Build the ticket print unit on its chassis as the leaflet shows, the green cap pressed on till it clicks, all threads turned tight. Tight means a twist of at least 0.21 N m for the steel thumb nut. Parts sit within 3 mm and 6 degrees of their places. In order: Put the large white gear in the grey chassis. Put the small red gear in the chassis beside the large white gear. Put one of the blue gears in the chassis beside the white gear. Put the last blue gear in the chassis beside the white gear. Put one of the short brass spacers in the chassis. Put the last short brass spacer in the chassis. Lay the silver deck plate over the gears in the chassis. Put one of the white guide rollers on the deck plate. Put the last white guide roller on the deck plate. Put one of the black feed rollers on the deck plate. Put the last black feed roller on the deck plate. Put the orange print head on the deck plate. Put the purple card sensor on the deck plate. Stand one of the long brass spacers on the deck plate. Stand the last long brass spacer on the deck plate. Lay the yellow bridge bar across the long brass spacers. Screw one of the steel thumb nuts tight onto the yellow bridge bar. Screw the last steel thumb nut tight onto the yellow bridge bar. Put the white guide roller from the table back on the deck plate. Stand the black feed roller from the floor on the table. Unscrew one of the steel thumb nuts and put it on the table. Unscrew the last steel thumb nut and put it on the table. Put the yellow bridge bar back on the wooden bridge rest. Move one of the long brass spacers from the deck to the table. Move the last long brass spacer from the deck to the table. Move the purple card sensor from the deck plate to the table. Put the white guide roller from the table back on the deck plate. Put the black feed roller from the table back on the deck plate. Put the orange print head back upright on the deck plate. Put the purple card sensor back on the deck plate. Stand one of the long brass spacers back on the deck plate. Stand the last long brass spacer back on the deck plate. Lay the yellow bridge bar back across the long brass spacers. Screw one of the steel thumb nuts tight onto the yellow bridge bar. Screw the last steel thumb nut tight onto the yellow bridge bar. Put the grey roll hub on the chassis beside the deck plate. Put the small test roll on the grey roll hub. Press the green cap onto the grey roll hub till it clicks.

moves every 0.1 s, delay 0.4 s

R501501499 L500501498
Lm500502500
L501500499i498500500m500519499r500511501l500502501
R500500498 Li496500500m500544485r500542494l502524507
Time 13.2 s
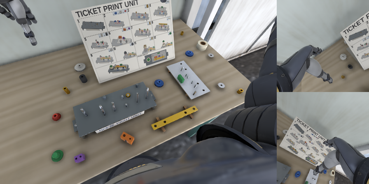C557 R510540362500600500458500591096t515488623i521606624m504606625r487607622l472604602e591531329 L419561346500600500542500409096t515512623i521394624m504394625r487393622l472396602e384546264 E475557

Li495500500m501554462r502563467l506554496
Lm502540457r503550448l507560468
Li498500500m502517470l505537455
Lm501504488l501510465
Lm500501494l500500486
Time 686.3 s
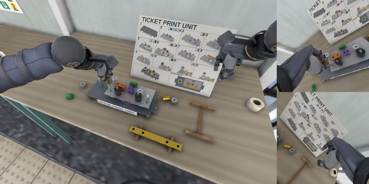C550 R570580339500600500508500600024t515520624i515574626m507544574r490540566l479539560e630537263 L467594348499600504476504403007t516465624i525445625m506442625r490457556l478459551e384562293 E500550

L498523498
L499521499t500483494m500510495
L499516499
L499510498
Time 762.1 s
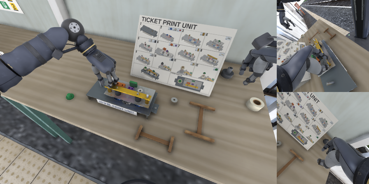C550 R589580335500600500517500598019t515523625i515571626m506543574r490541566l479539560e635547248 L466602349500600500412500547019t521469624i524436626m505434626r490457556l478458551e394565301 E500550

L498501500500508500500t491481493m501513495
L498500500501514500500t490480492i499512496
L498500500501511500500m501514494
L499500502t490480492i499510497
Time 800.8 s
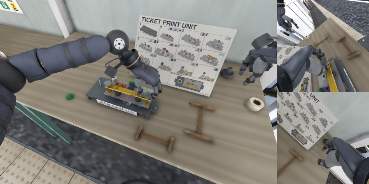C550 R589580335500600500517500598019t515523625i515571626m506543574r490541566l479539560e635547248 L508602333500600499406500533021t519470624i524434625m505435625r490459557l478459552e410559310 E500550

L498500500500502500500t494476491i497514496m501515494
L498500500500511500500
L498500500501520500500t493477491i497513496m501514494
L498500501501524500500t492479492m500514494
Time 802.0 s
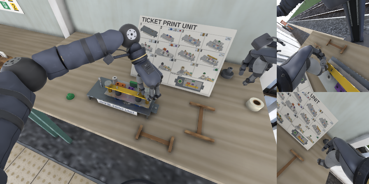C550 R589580335500600500517500599019t515523625i515571626m506543574r490541566l479539560e635547248 L508602333500600499430501572020t516470624i524437625m506433626r490457556l478458551e422561314 E500550

Lt500502500i499498500m500498500
Lt500503499i500497499m500497499
L500501499t500504500i500497500m500496500
L500500499500497500500t499506500i500495500m500496500r500502504l501502504
L499500498500483500500i499495500m500498500l500501503
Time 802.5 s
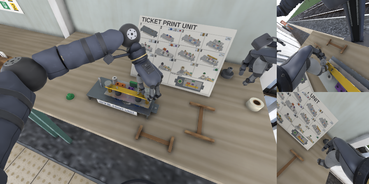C550 R589580335500600500517500599019t515523625i515571626m506543574r490541566l479539560e635547248 L508602333500600499430501572023t516472624i524435626m507432626r490457556l478458551e423561314 E500550

L498500498501468500500i499497500r500502507l501502506e482496496
L497500498501460500500r500500504l500501503
L498500498500458500500r500500504l500500503
L499501498500458499500l500500502
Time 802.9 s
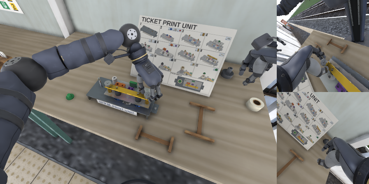C550 R589580335500600500517500599019t515523625i515571626m506543574r490541566l479539560e635547248 L508602333500600499429500571032t516476624i524431625m507428626r490457557l478459552e422561314 E500550

L499500499500461499500r500500502e488484496
L499500498500475499500r500500502
Ll501500501
Lr500501501
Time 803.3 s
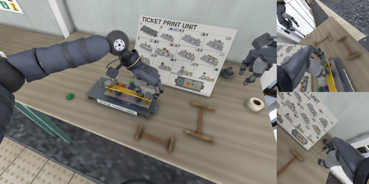C550 R590580335500600500517500599019t515523625i515571626m506543574r490541566l479539560e636547248 L508602333499600500401499517037t515479624i523428625m507427626r490459564l478460557e411558310 E500550

hold
hold
hold
Lt500493501i500508500m500506500
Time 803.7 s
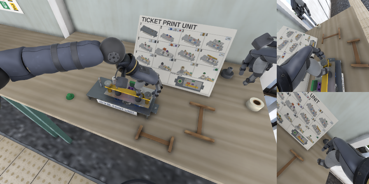C550 R589580335500600500517500599019t515523625i515571626m506543574r490541566l479539560e635547248 L508602333500600500401500487037t515479624i523428625m507427626r490459566l479461559e405554308 E500550

Lt500490501i500510500
Lt500494500i500505500m500506500
Lt500495500i500499500m500506500
Lt501488497i499507498m499506498r500500499
Lt502479493i499513497m499509496r500500497l500500497
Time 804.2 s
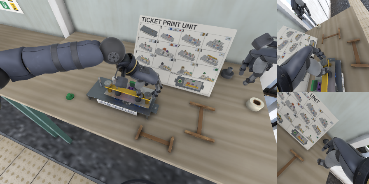C550 R589580335500600500517500599019t515523625i515571626m506543574r490541566l479539560e635547248 L508602333500600500401500488030t515476625i523432626m507430626r490460566l479460559e405554308 E500550

Lt502481494i499511497
Lt502481494i498511497m500509496r500500497
Lt502482494i498510497r500500497l501499498
Lr500500497l501499498
Lm500508497r500500497l500500498
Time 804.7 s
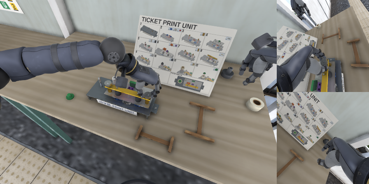C550 R589580335500600500517500599019t515523625i515571626m506543574r490541566l479539560e635547248 L508602333500600500401500488022t515471624i524434626m506434626r490460564l479460557e405554308 E500550

L498500499500505500500r500500497l500500498
L498500499500516500500
L498500499500523500500r499499498l500499498
L498500498500526500500t501480493i498513496m500510496
L498500498500521500500t499477491i498514495m500511495
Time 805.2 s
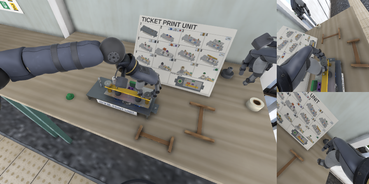C550 R589580335500600500517500599019t515523625i515571626m506543574r490541566l479539560e635547248 L508602333500600500401500488022t515471624i524434626m506434625r491460561l479460555e405554308 E500550

Lt497474490i498517495m500513495r500499499l500499499
L498500496500503500500t496473489i498518494m500512495
Lt495472489r500499499
Lr500499499
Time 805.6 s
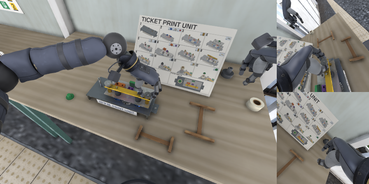C550 R589580335500600500517500599019t515523625i515571626m506543574r490541566l479539560e635547248 L508602333500600500401500512021t519470624i524434626m506434625r490460558l479459552e408558309 E500550

L498500497500506500500t494474489i497517494r500498499
L498500497500516500500t493475490m500511495
L498500497500523501500e527502509
L498500497500525501500t491476491i498517495m501510496
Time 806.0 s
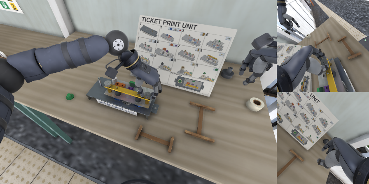C550 R589580334500600500517500599019t515523625i515571626m506543574r490541566l479539560e635547247 L508602333501600500403501525020t521470624i524434626m506435625r490458556l478458551e410559310 E500550

L498500497500521500500
Lt491475490m501512495
Lt491475490i498513496
Lt490476491i498512496m500512495
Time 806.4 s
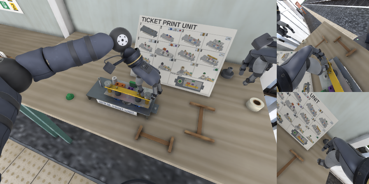C550 R589580335500600500517500599019t515523625i515571626m506543574r490541566l479539560e635547247 L508603333500600500411500546021t521470624i523433626m505436625r490457556l478458551e414560311 E500550

Lt489477491
Lt494488496i499506498m500506498
L500501500t501500500i501500500m500501500
Lt500501500i500499500m500499500
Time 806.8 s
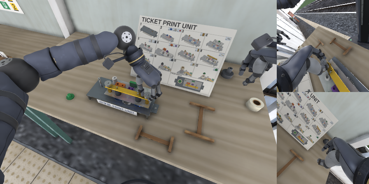C550 R589580335500600500517500599019t515523625i515571626m506543574r490541566l479539560e635547248 L508603333500600499419501558020t520470624i524436625m506434625r490457556l478458551e418561313 E500550

Lt499502500i500498500m500497500
L499501499t498503500i499496500m500496500
Lt497506500i500494500m500494500r500501502l500501501
Lt495507500i500495500m500497500r500503503l501502505
Lt496504500i500497500r500501505l500501503
Lr500501503l501502503
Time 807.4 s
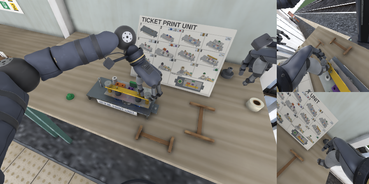C550 R589580335500600500517500599019t515523625i515571626m506543574r490541566l479539560e635547248 L508603333500600499419501558024t522472624i524434625m506432625r490457556l478458551e418561313 E500550

Rt500499500i500501500m500500501 Lt498500500l501502503
Rt500492501i501510501m499501510 Lr500501505
Rt500479501i503521501m498509531 Ll500500502
Rt500470499i506528499m497543547 Lr500500504l500500502
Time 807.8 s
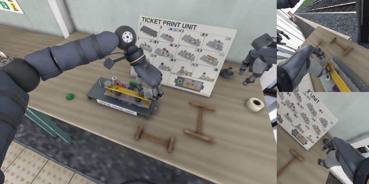C550 R589580335500600500517500599019t515523625i515571626m506543574r490541566l479539560e635547248 L508603333500600499419500558036t518478624i524428625m506427625r490459558l479460554e418561313 E500550

Rt500473497i505521498m498557538
Ri506514497m502544517
Rm503525501 Ll500499501
Rm502511499
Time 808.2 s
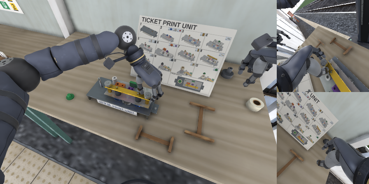C550 R589580335500600500517500599033t515515626i516582627m506544588r490541566l479539560e635547248 L508603333500600499419500558036t515479624i524428625m506428625r490460564l479462558e418561313 E500550

hold
hold
hold
R501492503t500513501i500492501m500491500 L498489498
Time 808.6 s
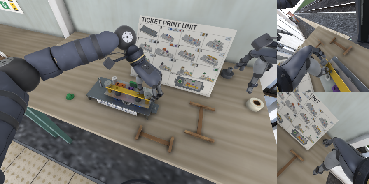C550 R589580335500600500517500599096t515488623i523605624m506600626r490541566l479539560e635547248 L508603333500600499419500558036t515479624i524428625m506428625r490460566l479461559e418561313 E500550

R505487510500499500500t500517501i500488501m500488500 L497477498
R513494523500498500500t500515501i500487500m500488500 L490465499500496500500e501478502
R521507536500496500500t500513500i500488500m500488500 L483459499500492500500
R526517542500494500500t500514500i500488500m500488500 L476462499500486500500
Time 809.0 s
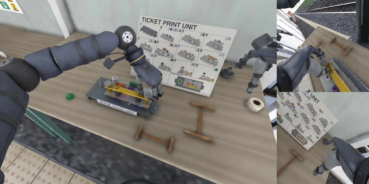C550 R589580335500600500517500599096t515488623i524606624m506606625r490541566l479539560e635547248 L508602333500600499419500558036t515479624i524428625m506428625r490460566l479461560e418561313 E500550

R526522543501493500500i500487500m500488500 L472472499500482500500
R526524543501492499500t500504500i500490500m500489500 L471482499500481500500
R526524543501492499500t500502500i500495500m500495500e490498531 L473488499500481500500
R526525543501492500500t500498500i500499500m501500500e488499533 L475491499500480500500
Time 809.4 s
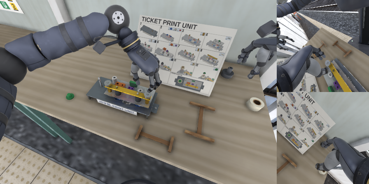C550 R597579347500600499513501599065t515509624i524588625m506589625r490541566l479539560e634545252 L503586333500600500414500551036t515479624i524428625m506428625r490460566l479461560e414553312 E500550

R526525543501493500500t500504500i500498500m500499500l500500499e484501539 L475493499500480500500
R525528541501493499500t500502500i500499500m500498500 L475494499500481500500
R522529537502493499500t500505500i500497500m500497500 L474494499500481500500
R517531529501495500500t500499500i501500500 L474494499500480500500
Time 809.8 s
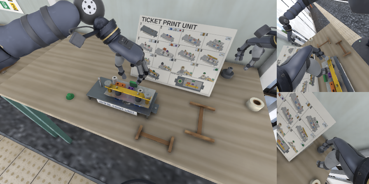C550 R608589366500600499501501600046t515516624i524577625m506578625r490541566l479539560e632545262 L492579333500600500403500525036t515479624i524428625m506428625r490460566l479461560e400548306 E500550

R512532520t500499500i500501500 L474494499500480500500
R506528510i500501500 L475493499500481500500e488489487
R501522502501500499500 L475493499500481500500
R499512498 L474493498500480500500
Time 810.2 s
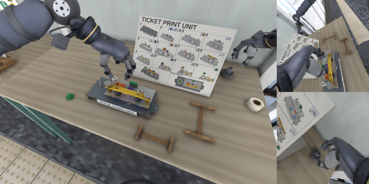C550 R619601383500600499491501600041t515519624i524575625m506576625r490541566l479539559e625546276 L482576333500600500400500496036t515479624i524428625m506428625r490460566l479461560e388546297 E500550

L474494498500480500500
L474494499500481500500
L474494500500481500500
L474494499500481500500
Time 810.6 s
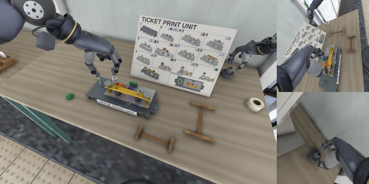C550 R622612388500600499490501599043t515518624i524576625m506576625r490541566l479539559e620552283 L471573333500600500406500467036t515479624i524428625m506428625r490460566l479461560e379542288 E500550

L475494499500481500500
L475494499500480500500
L474494499500480500500
L474494499500481500500
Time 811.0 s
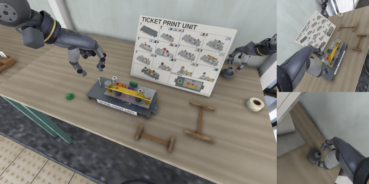C550 R622612388500600500490500599043t515518624i524576625m506576625r490541566l479539559e621552283 L461570333500600500419500441036t515479624i524428625m506428625r490460566l479461560e373541278 E500550

L474494499500481500500
L475494499500481501500
L475493499500480501500e500492499
L474493499500480500500
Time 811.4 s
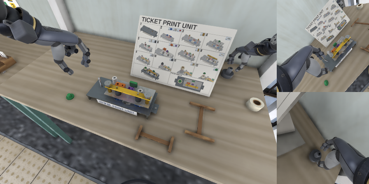C550 R622612388500600500490500599043t515518624i524576625m506576625r490541566l479539559e620552283 L452567333501600500437500422036t515479624i524428625m506428625r490460566l479461560e368541271 E500550

L474494499500481500500
L474495499500481500500
L473494499500480500500
L471493499500480501500
